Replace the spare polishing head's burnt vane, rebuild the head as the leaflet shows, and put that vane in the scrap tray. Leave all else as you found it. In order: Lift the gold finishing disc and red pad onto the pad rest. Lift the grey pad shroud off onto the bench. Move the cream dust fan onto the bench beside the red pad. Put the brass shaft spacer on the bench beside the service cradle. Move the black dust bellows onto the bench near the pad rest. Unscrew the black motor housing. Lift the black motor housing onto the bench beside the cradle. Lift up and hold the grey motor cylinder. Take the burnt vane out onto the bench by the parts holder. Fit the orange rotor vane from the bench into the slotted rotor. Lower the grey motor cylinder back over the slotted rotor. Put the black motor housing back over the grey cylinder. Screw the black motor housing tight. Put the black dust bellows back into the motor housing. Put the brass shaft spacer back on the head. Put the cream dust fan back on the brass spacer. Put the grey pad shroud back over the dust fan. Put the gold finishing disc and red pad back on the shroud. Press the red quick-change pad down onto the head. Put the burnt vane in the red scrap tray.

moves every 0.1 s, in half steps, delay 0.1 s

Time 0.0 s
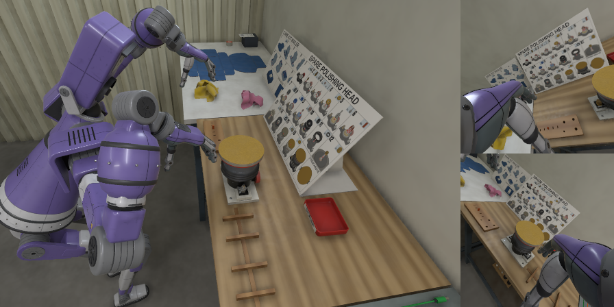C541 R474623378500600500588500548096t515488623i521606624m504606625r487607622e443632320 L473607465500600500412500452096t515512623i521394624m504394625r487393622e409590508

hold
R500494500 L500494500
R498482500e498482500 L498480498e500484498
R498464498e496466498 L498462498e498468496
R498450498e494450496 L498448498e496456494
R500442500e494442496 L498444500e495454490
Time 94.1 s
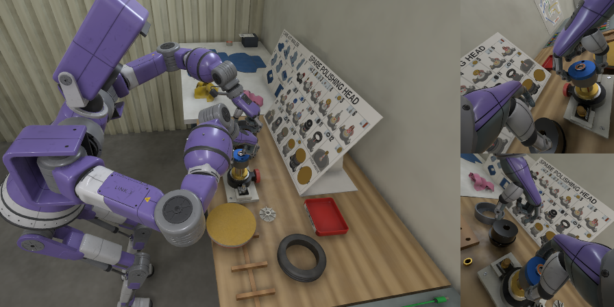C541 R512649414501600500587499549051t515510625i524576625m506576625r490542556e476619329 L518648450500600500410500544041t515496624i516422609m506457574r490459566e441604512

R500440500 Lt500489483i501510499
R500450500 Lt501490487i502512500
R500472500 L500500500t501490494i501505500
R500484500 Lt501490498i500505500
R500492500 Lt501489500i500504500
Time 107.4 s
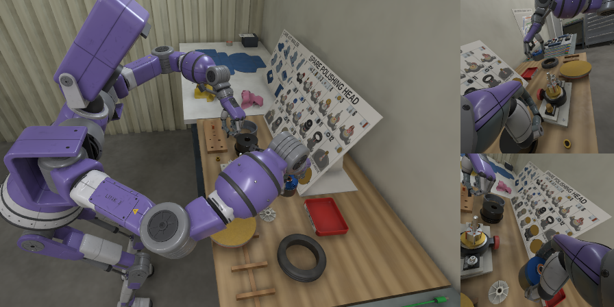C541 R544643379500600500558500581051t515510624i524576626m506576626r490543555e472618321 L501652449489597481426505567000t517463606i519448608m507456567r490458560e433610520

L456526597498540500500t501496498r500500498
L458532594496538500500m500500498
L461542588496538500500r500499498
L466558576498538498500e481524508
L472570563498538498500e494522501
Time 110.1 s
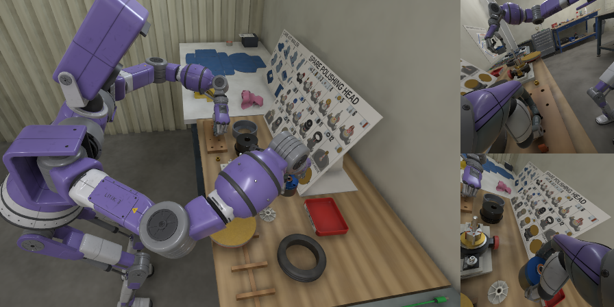C541 R544644379500600500558500581051t515510624i524576626m506576626r490543555e472618321 L488678481482597485470509595000t517462606i519448608m507456567r490458560e421624526

Lt500502500m500500499
Lt500502500i500498500
Lt500503500i499497500
Lt500506501i499493500m500500501r500500501
Lt501504500i499493500m500500502r500501503
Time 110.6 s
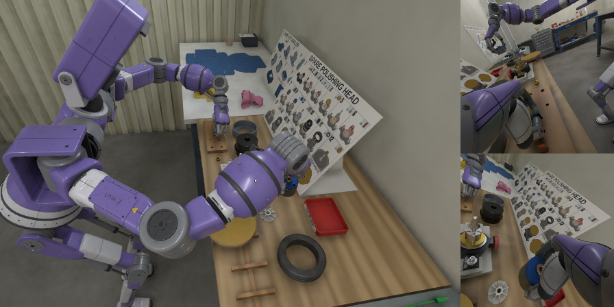C541 R544644379500600500558500581051t515510624i524576626m506576626r490543555e472618321 L488678480482597485470509595000t517465606i519446608m507456567r490458560e421624526

Lt501501500m499499504r500501504
Lm499500506r500501504
Lm500500502
L500496500m500500502
L500488500m500500502r500500501
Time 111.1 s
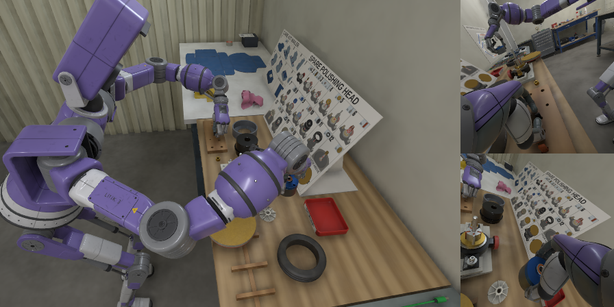C541 R544644379500600500558500581051t515510624i524576626m506576626r490543555e472618321 L488678480482597485470509595005t517468606i518439608m506456572r490459565e421624526

L498468500m500500502
L498446502502500500500
L500418504504500500500m500500501
L499402508504500502500e500462502
L496396518504500502500e500458502
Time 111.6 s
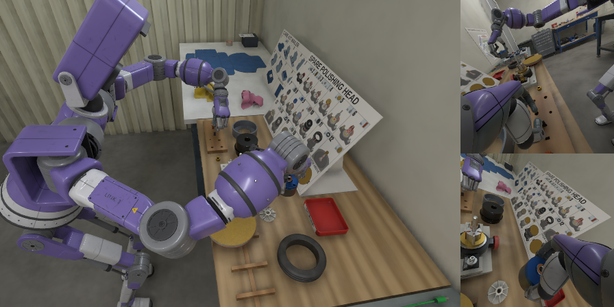C541 R544644379500600500558500581051t515510624i524576626m506576626r490543555e472618321 L488667481482597486470508595005t517468606i518439608m506456574r490459566e421621527

L494410532504500502500e498462502
L493470543506502501500
L492538549506502501500
L493588541506500503500
L495598526
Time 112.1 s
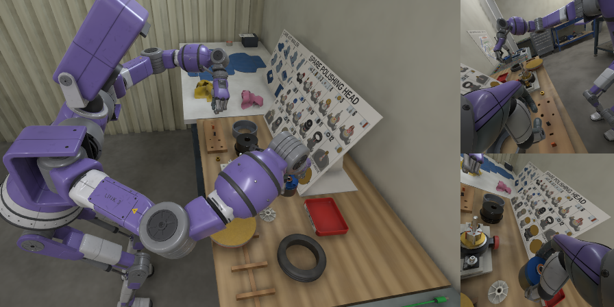C541 R544643379500600500558500581051t515510624i524576626m506576626r490543555e472618321 L486655489481598491470503595005t517468606i518439608m506456574r490459566e419615528

L497586510504500500500
L500562504
L500536500
L500514500502500500500
L498504500
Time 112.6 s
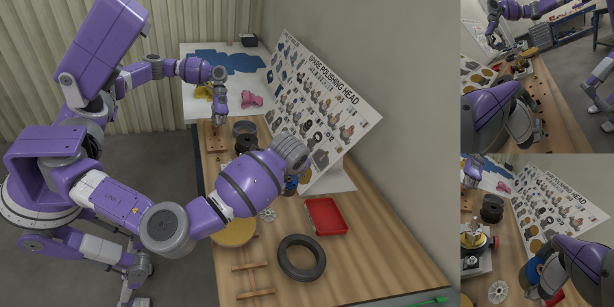C541 R544644379500600500558500581051t515510624i524576626m506576626r490543555e472618321 L486673493480598493470501595005t517468606i518439608m506456574r490459566e419622528

hold
hold
L500500500
hold
Rt502519498i499490498m500490497
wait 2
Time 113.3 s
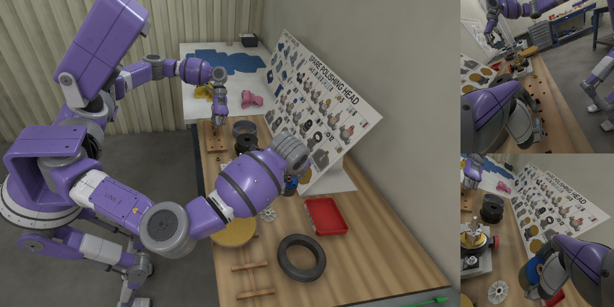C541 R544644379500600500558500581051t515510624i524576626m506576626r490543555e472618321 L486674493480598494470500595005t517468606i518439608m506456574r490459566e419622528

L500508502
L500518502500502500500
L500522502
L500516500
L500510500
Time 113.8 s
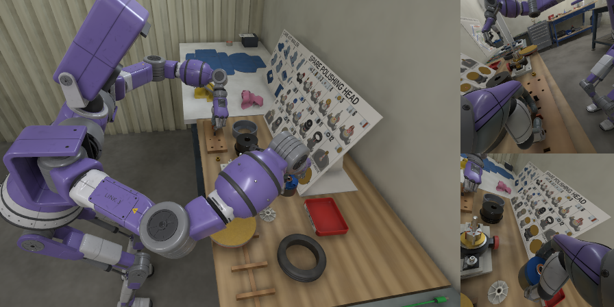C541 R544644379500600500558500581051t516510624i524576625m506576626r490543555e472618321 L486677493480598494471500596005t517468606i518439608m506456574r490459566e419623527

hold
hold
Lt500497500i500504499
Lt500495500i501506500
hold
Li501505500
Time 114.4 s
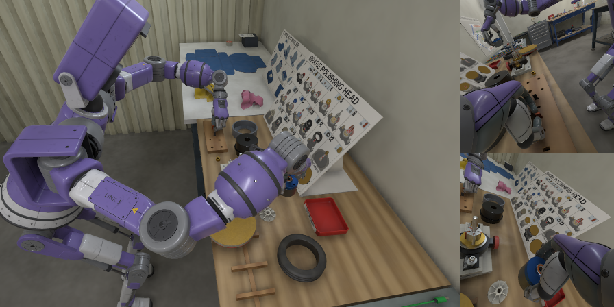C541 R544644379500600500558500581051t516510624i524576625m506576626r490543555e472618321 L486678493480598494471500596003t517466606i518440608m506456574r490459566e419623527

Li501506499
Lt500499500
Rt500519498m500491497 Lt500503500i500501500
Lt500499498i500501498m500500499r500500499
Lt500497498i500502498m500500497r500500497
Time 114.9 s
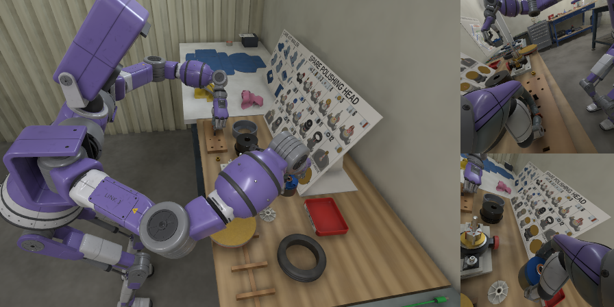C541 R544644379500600500558500581051t516510624i524576625m506576626r490543555e472618321 L486678493480598494471500596000t517463607i519448608m506456574r490459566e419623527

Li500503498
Li501504499m500500497r500500497
Lm500500497r500500497
Lt501497499m500500497
Li500504498m500500497r500500497
